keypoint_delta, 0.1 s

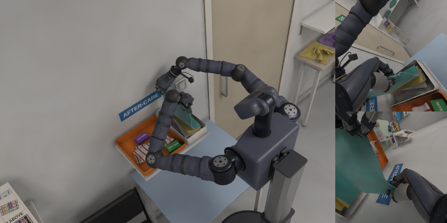R -181 1199 1343, -33 88 34, -71 0 -70, 0, tips 16 42 123, 21 57 126, 4 54 124, -12 50 121, -27 51 110. L -56 1201 1187, -19 96 20, -73 0 -69, 1, tips 16 -41 123, 20 -57 125, 4 -57 125, -13 -53 122, -27 -54 109. Base. Camera 1763, -9 71 70, 99 13 0

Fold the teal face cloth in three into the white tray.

R500500500t500508497i499493497m500498500r500500500l500500500 L500500500503499503496499497t500494498i500505499m500501499r500500500l500500500 B500500500
